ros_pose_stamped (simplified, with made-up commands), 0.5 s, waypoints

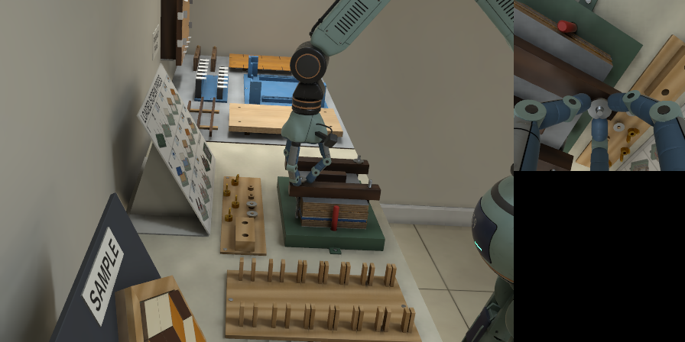R 484 -34 119, -2 0 -100, 99 14 -2, 19, tips 0 -18 145, 16 9 145, -14 8 144. Base. Camera 471 1237 671, 8 -92 -40, -99 -11 7
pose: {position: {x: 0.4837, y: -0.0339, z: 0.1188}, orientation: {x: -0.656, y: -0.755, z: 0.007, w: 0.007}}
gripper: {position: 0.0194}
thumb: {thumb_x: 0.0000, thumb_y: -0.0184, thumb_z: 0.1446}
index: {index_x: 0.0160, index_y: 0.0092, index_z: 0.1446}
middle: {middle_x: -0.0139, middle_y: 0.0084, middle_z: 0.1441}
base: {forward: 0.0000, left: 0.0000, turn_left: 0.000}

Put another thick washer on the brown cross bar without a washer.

pose: {position: {x: 0.4836, y: -0.0339, z: 0.1261}, orientation: {x: -0.656, y: -0.755, z: 0.007, w: 0.007}}
gripper: {position: 0.0281}
thumb: {thumb_x: 0.0000, thumb_y: -0.0236, thumb_z: 0.1452}
index: {index_x: 0.0194, index_y: 0.0113, index_z: 0.1448}
middle: {middle_x: -0.0190, middle_y: 0.0111, middle_z: 0.1448}
